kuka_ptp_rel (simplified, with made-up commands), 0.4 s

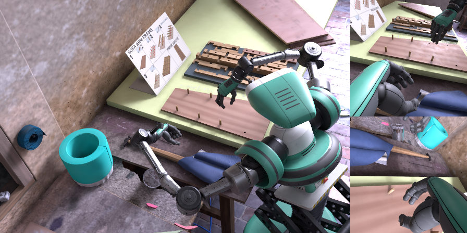R joints 133 50 -90 117 106 -60 1, 499 -35 145, 1 0 -100, 39 92 0, 28, tips 15 25 124, 24 68 125, 6 68 125, -10 40 66, -21 39 60. L joints 100 78 -60 91 138 -89 -12, 499 295 171, -48 -46 -75, -70 71 1, 31, tips 15 -24 124, 22 -70 126, 4 -70 125, -13 -71 121, -27 -72 109. Torso joints 60. Base. Camera -406 944 1445, 57 -41 -71, -68 -73 -12

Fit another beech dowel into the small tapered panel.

R: PTP_REL {A1 1.65, A2 17.94, A3 -0.76, A4 4.84, A5 -5.98, A6 -4.66, A7 7.50}
L: PTP_REL {A1 -0.06, A2 0.00, A3 -0.04, A4 -0.07, A5 0.01, A6 0.00, A7 -0.10}
L: GRIP(31.5)
